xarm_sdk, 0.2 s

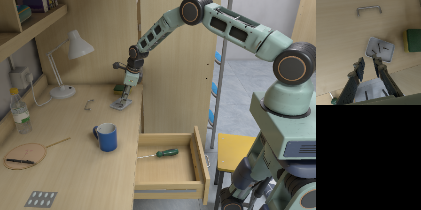R 598 -457 215, 30 -21 -93, 1 -97 23, 26. Camera 442 744 868, -1 -87 -50, -100 1 0
arm.set_servo_cartesian([597.6, -457.1, 215.3, 166.2, -17.1, 5.0])
arm.set_gripper_position(162)

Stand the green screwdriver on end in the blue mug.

arm.set_servo_cartesian([565.0, -411.1, 213.8, 169.1, -14.9, 6.7])
